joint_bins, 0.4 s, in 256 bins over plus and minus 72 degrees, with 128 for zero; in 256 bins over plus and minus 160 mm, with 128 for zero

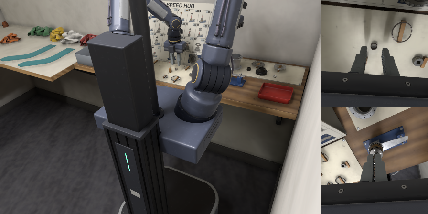R joints -33 26 -20 94 -12 66 37, 459 -133 1033, 1 0 -100, -30 -95 0, 2. L joints -3 35 11 110 -38 45 41, 426 138 890, 0 0 -100, 0 -100 0, 27. Torso joints 518. Base. Camera -661 -476 1501, 67 46 -58, 51 -86 -9

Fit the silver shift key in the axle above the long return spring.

130 128 133 128 126 129 108 1 128 128 128 128 128 128 128 62 128 128 128 128
